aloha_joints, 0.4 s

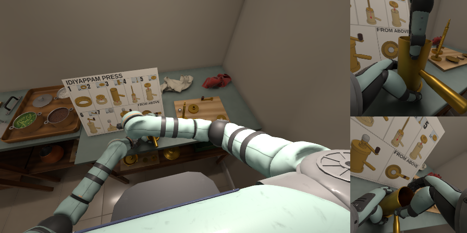R joints 46 6 -63 91 62 -143 157, 409 22 108, 0 0 -100, 85 -52 0, 49, tips 15 6 105, 21 68 105, 5 68 105. L joints 9 19 -34 88 64 -34 31, 405 22 16, -9 -76 -64, -99 13 -1, 56, tips 12 -7 104, 21 -72 105, 7 -80 105. Torso joints 362. Base. Head -13 54. Camera 75 -13 662, 55 -13 -83, -22 -98 1
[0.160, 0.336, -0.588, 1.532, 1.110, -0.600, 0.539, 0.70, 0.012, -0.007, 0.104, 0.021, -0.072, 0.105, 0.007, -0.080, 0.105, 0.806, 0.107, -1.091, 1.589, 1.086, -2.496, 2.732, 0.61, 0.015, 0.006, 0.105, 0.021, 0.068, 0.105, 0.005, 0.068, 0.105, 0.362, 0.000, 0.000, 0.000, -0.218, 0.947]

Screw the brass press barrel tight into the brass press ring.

[0.159, 0.326, -0.582, 1.521, 1.093, -0.605, 0.555, 0.52, 0.018, -0.036, 0.099, 0.018, -0.063, 0.105, 0.007, -0.063, 0.103, 0.804, 0.107, -1.088, 1.585, 1.087, -2.501, 2.738, 0.45, 0.016, 0.006, 0.105, 0.021, 0.069, 0.105, 0.005, 0.069, 0.105, 0.362, 0.000, 0.000, 0.000, -0.219, 0.947]
